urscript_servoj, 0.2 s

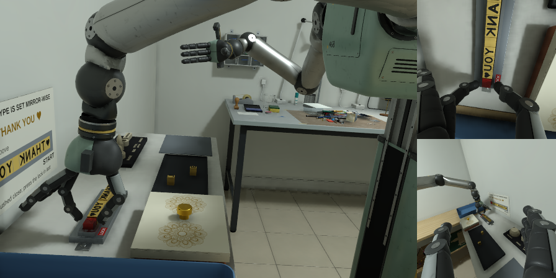R joints -15 48 40 120 -64 36 151, 454 -292 1124, 47 88 -7, 87 -47 -12, 126, tips 0 -75 145, 23 74 147, 0 74 147, -23 74 147. L joints 94 32 -117 71 -63 7 131, 650 276 847, 10 0 -100, -100 0 -10, 25, tips 0 22 145, 23 -99 133, 0 -21 147, -23 -102 129. Torso joints 737. Base. Camera 474 819 1152, -5 -96 -27, -100 3 7
servoj([-0.2654, 0.8308, 0.6916, 2.0960, -1.1159, 0.6307, 2.6278]) # right
rq_move(0) # right
set_thumb([0.000, -0.075, 0.145]) # right
set_index([0.023, 0.074, 0.147]) # right
set_middle([0.000, 0.074, 0.147]) # right
set_ring([-0.023, 0.074, 0.147]) # right
servoj([1.6339, 0.5583, -2.0398, 1.2352, -1.0987, 0.1220, 2.2808]) # left
rq_move(205) # left
set_thumb([0.000, 0.022, 0.145]) # left
set_index([0.023, -0.099, 0.133]) # left
set_middle([0.000, -0.021, 0.147]) # left
set_ring([-0.023, -0.102, 0.129]) # left
set_torso([0.737])
set_base([0.000, 0.000, 0.0000])

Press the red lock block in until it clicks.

servoj([-0.2659, 0.8306, 0.6914, 2.0958, -1.1159, 0.6307, 2.6269]) # right
servoj([1.6187, 0.5533, -2.0401, 1.2244, -1.0878, 0.1175, 2.2771]) # left
set_index([0.023, -0.101, 0.131]) # left
set_ring([-0.023, -0.103, 0.129]) # left
set_base([0.000, 0.000, -0.0001])
